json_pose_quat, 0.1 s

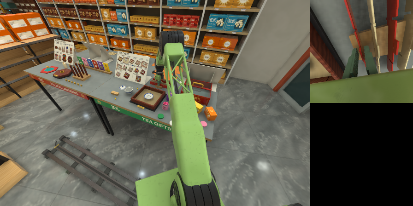R 1012 -161 27, 0 0 -100, 74 -67 0, 18. Base. Head -16 43. Camera 19 172 746, 70 -20 -69, -28 -96 0
{"arm": {"position": [1.012, -0.161, 0.027], "rotation": [0.000, 0.914, 0.406, 0.001], "gripper": 0.018}, "base": [0.000, 0.000, 0.000], "head": [-0.280, 0.757]}

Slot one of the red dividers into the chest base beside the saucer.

{"arm": {"gripper": 0.000}}
